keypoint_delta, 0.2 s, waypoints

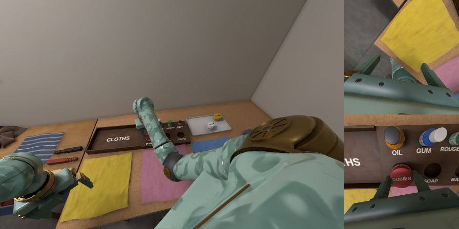R -130 535 409, 0 100 1, 95 0 32, 57. L -340 467 89, 0 100 0, 74 0 67, 110. Base. Head -43 43. Camera 601, 0 68 73, 100 0 0

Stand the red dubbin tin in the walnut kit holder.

R500505500504499502495499499 L500500500 B500500500 E500500
